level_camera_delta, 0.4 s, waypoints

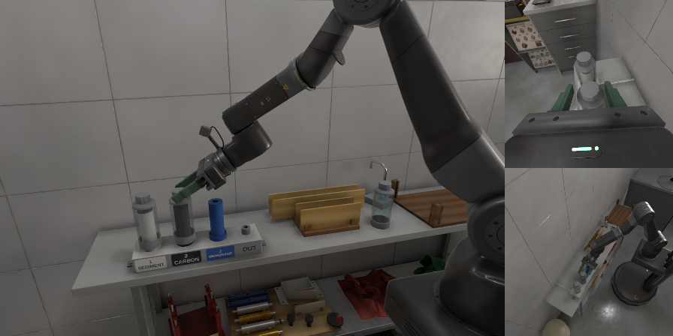R -192 309 688, -84 53 -10, -12 1 99, 59. Base. Camera 500, -1 34 94, 100 3 0

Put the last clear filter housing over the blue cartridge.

R513483503501500500500 B500500500
